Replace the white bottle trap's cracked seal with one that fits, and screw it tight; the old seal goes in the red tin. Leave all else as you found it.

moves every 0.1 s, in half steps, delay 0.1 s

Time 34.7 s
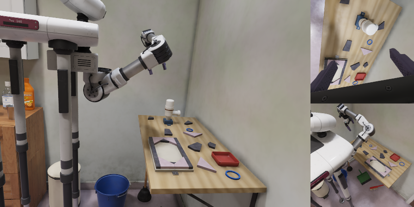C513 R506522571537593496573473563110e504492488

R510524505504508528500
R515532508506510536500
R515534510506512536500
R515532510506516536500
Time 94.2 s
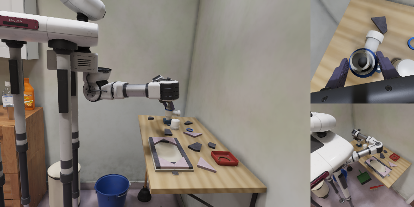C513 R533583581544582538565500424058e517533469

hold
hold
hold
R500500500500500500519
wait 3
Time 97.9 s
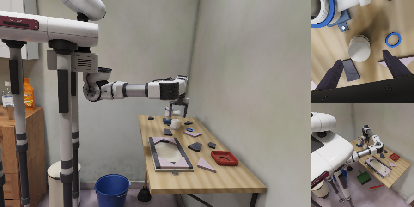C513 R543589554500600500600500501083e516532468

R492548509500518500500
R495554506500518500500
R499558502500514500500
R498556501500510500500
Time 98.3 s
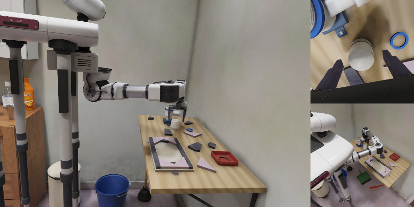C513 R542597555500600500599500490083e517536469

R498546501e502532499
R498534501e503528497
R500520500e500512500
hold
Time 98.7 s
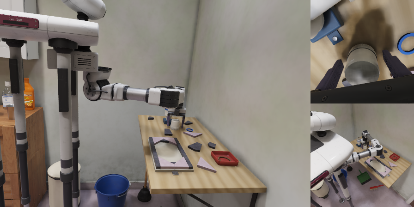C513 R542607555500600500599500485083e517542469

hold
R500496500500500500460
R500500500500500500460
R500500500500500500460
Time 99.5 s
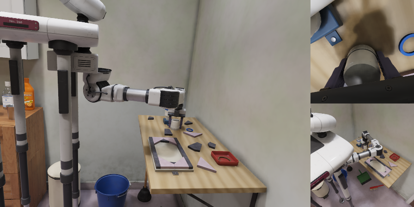C513 R542608555500600500599500485058e517542469

R500500500500500500490
R500500500500500500490
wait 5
R500474500
R500444500
R500418500500496500500
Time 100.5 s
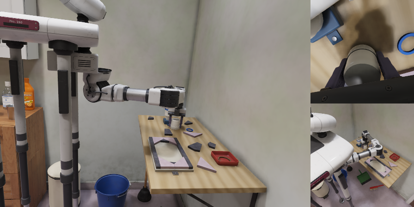C513 R542605555500600500599500485058e517541469

R500406500500492500500
R502402499500480500500
R502402499500470500500
R501406502500464500500
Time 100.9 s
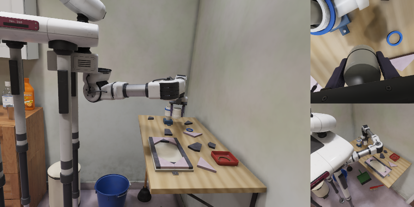C513 R542586555500600500600500495058e516532469

R499412504500462500500
R494426514500462500500
R491442526499462502500
R486462537498462501500
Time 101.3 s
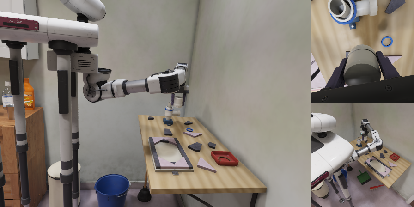C513 R541569557500600501598500522058e515524471

R482478545500464500500
R480490552500464500500
R477496559500464500500
R476500561500462500500
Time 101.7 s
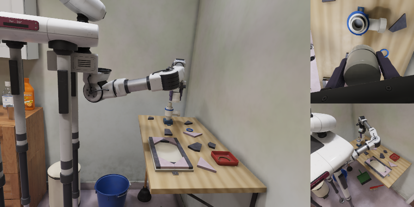C513 R537564567500600500588500547058e517522479

R475500559502464499500
R480504547502466499500
R487512535500468500500
R493522521500468500500
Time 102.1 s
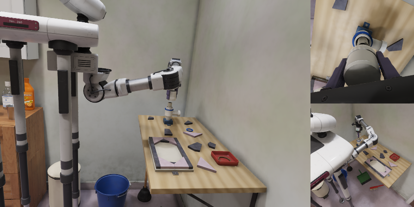C513 R533565578500600500573500568058e518523489

R495530512500466500500
R495536506500464500500
R499538502500462500500
R500536500500466500500
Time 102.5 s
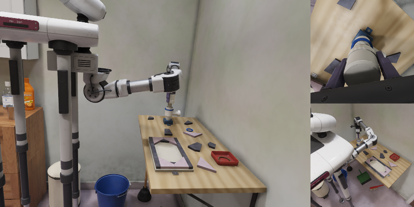C513 R532571580500600500554500584058e519526492

R500530500501472502500
R500516500500484500500
hold
hold
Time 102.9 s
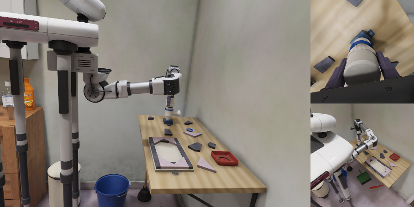C513 R532576580500600500540500592058e519530492

hold
R499504498
R499508498
R498510499
R498512501
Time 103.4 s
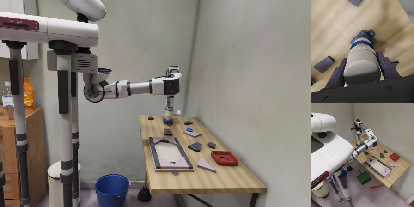C513 R532577580500600500540500592058e519530491

R500512500
R500512500
R500512500
R500512500
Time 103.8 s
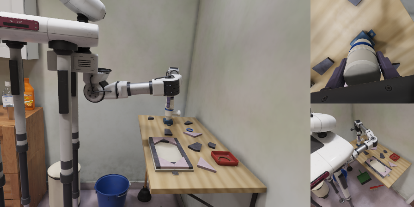C513 R532579580500600500540500592058e520532491

R500500500
hold
hold
hold
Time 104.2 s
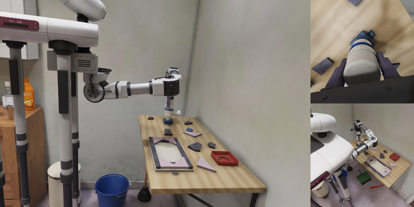C513 R532579580500600500540500592058e520532491

hold
hold
R500500500500544500500
R500500500500588500500
R500500500500610500500
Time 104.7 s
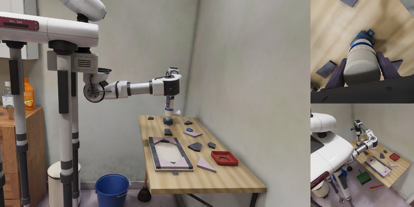C513 R532579580500600500557500582058e520531491

R499500498500612500500
R499500498500614500500
R499500498500614500500
R499500498500612500500
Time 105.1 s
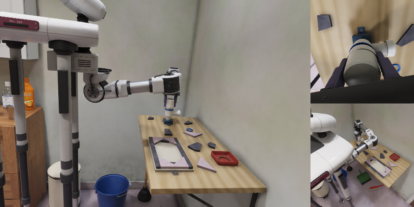C513 R532579580500600500599500516058e519528491

R499502498500612500500
R499502498499612498500
R499502498498612499500
R499502498498612501500
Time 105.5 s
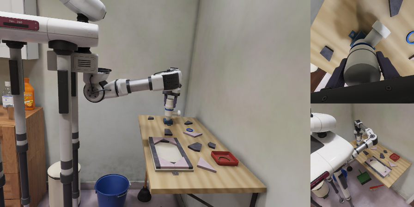C513 R532579580500600501581501441058e518525491

R498502499498614499500
R498502499498614499500
R498502499498612501500
R498502499498612501500e495482504
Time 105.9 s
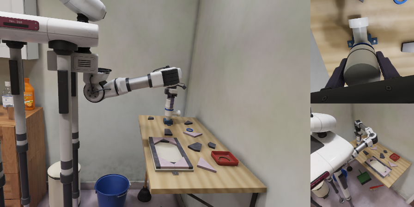C513 R532580580500600501513501401058e517520491

R498502499498612501500
R498502499498612501500
R498502499498612501500
R498502499498614501500
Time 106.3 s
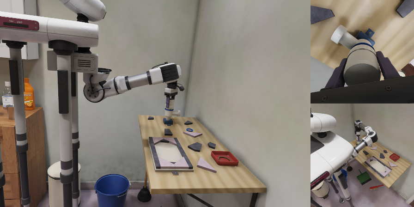C513 R532580580500600501438501421058e516516491

R498502501498606501510
R498502501498568501500
hold
R498502501499504502500
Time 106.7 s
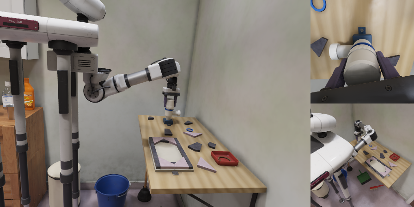C513 R532580580501600501404501470058e514511492

hold
hold
R500500500500492500500
R500500500500456500500
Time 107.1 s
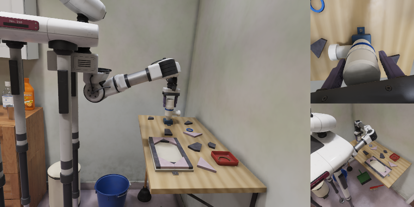C513 R532580580500600500404500470068e514511492

R502500499500414500500
R502500499500392500500
R500500500500388500500
R500498500500388500500
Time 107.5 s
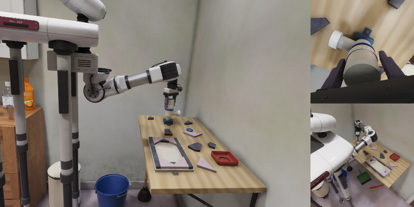C513 R532580580500600500437500422068e515514492

R500500500500388500500e510530497
R500500500500388500500
R500502500501386502500
R500500500500386500500
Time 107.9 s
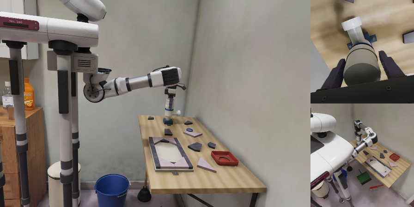C513 R532580580500600500512500401068e517520491

R500500500500388500500
R500500500502388499500
R500500500501388502500
R500500500501386502500
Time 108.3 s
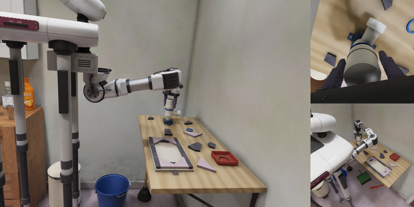C513 R532580580500600500580500440068e518524491

R500500500500386500500
R500500500500388500500
R500498500500388500500
R500500500501388502500
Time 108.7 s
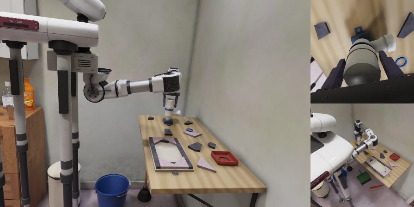C513 R532580580500600500599500516068e519527491

R500500500501388502500
R500500500500388500500
R498500501500386500500
R498500501500386500500
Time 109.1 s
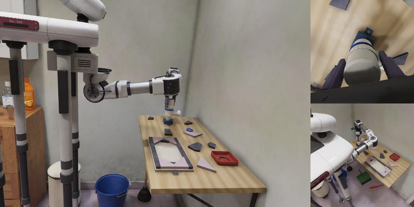C513 R532580580500600500557500582068e519530491

R500500500501388502500e503520503
R500500500500388500500
R500500500500388500500
R500500500500386500500
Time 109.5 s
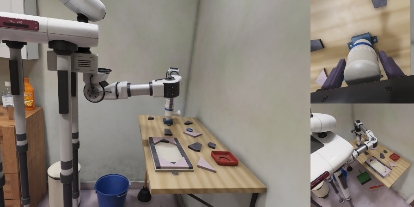C513 R532580580500600500481500598068e520533491

R500500500501386502500
R501500502501388502500
R500500500500396500500
R500500500500432500500
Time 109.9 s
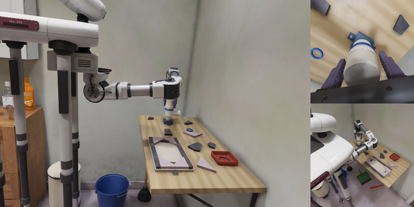C513 R532580580499600500416499555068e520535492

R500500500500472500500
R500500500
R500500500500500500460
R502500499500500500460
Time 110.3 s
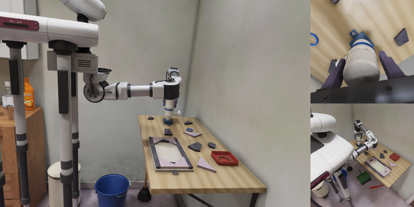C513 R532580580500600500407500536068e520536492

R500500500500500500460
hold
R500500500500502500490
R500500500500502500490
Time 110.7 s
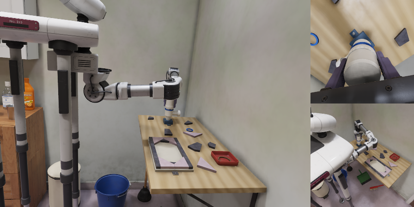C513 R532580580500600500407500536058e520536492

R500500500500500500490
hold
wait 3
R500500500500544500500
R500502500500590500500
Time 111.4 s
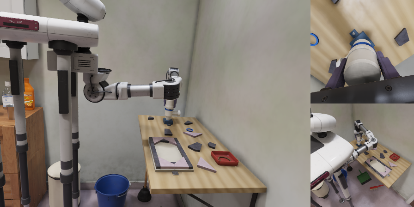C513 R532580580500600500407500538058e520536492

R500502500499612498500
R500502500499612498500e499496498
R500502500499612498500
R500502500498612501500
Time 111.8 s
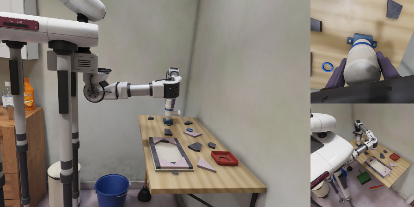C513 R532580580500600501461499592058e520534491

R500502500498612501500
R500502500498614499500
R500502500498614499500
R500502500498612501500
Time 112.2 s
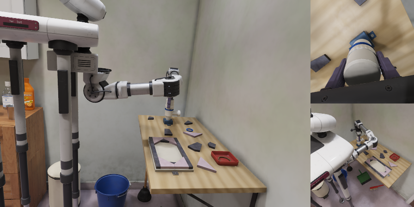C513 R532580580500600501539499592058e520532491

R500502500498612501500
R500502500498614501500
R498502501498614501500
R500502500498612501500
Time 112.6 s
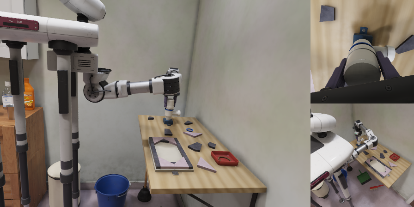C513 R532580580500600500593500536058e519529491

R500502500498612501500
R500502500500614500500
R500502500500614500500e498490499
R500502500500612500500
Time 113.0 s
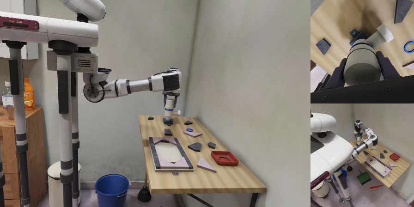C513 R532580580500600500591500458058e519526491

R500502500500612500500
R500504500500612500500
R500504500500614500500
R500504500500614500500
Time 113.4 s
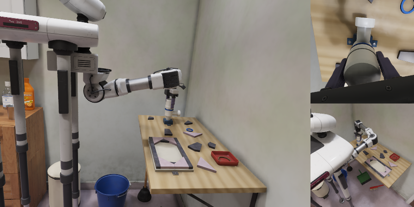C513 R532580580500600500533500406058e518523491

R499504498498612501500
R499504498498612501500
R499504498498612501500
R499504498498614501500
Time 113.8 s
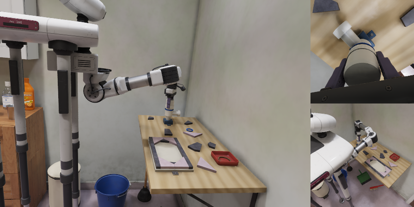C513 R532580580500600501455500411058e516518491

R499504498498614501500
R499504498498606501510
R499504498498568501500
hold
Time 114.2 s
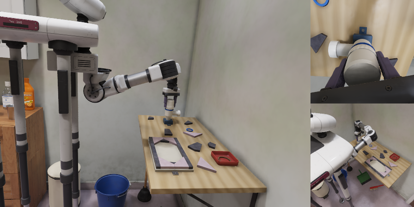C513 R532580580500600501409500460058e515512492

R500502500498504501500
R500500500500492500500
R498500501500454500500e507518496
R500500500500414500500
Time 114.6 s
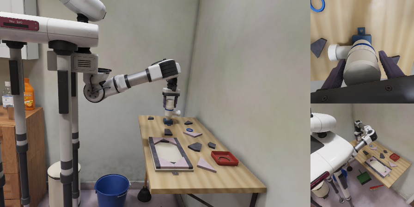C513 R532581580500600500406500466068e514512492

R501500502500392500500
R500500500500388500500
R500500500500388500500
R500500500500388500500
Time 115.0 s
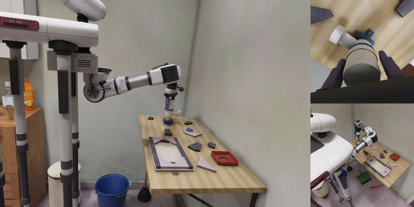C513 R532581580500600500454500411068e516517491

R500500500500388500500
R500500500501386502500
R500500500501386502500
R500500500500388500500
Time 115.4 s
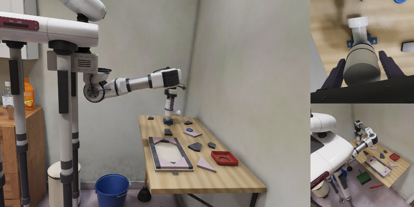C513 R532581580499600500533500405068e518521491

R500500500500388500500
R500500500500388500500
R500500500502386499500
R500500500501386502500
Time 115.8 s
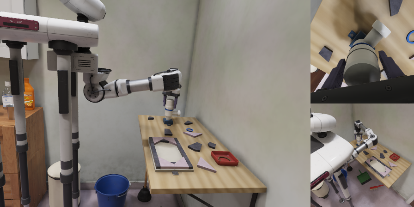C513 R532580580500600500590500457068e518525491

R500500500501388502500e504524501
R501500502500388500500
R500500500500388500500
R500498500500386500500
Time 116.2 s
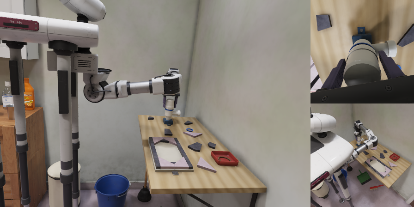C513 R532581580500600500593500536068e519530491

R500500500500388500500
R500502500500388500500
R500500500501388502500
R500500500501386502500
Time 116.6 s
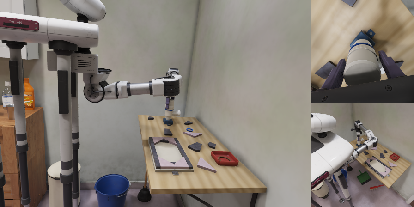C513 R532580580500600500539500592068e520532491

R500500500500386500500
R500500500500388500500
R498500501500388500500
R500500500500388500500
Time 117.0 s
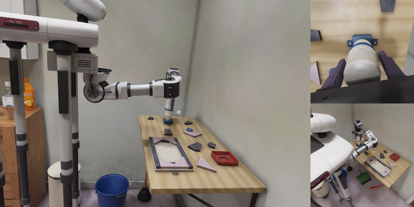C513 R532580580500600500461500592068e520534491

R500500500500386500500
R500498500500394500500e502512506
R500500500500432500500
hold
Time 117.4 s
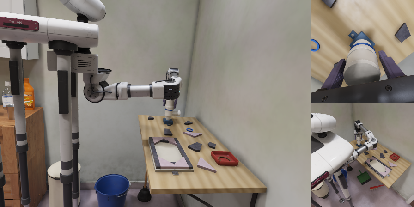C513 R532580580500600500408500540068e520536491

R500500500500496500500
R500500500500500500460
R500500500500500500460
R500500500500500500460
hold
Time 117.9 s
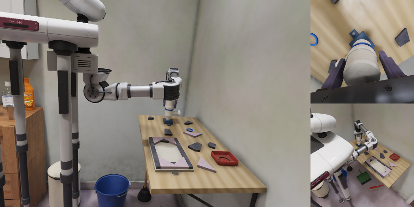C513 R532580580500600500407500536068e520537492

R500500500500500500460
R500500500500500500490
R500500500500500500490
R500500500500500500490
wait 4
R498500501500544500500
R498500501500590500500
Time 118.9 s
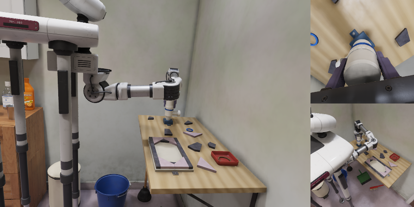C513 R532580580500600500407500536057e520537492

R500500500500612500500
R500500500500612500500
R500500500500612500500
R500500500500614500500
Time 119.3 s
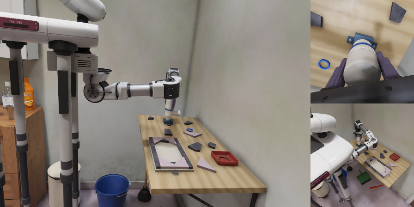C513 R532580580500600500451500587057e520535491

R500500500500614500500
R500500500500612500500
R500502500498612501500e499496498
R500502500498614501500
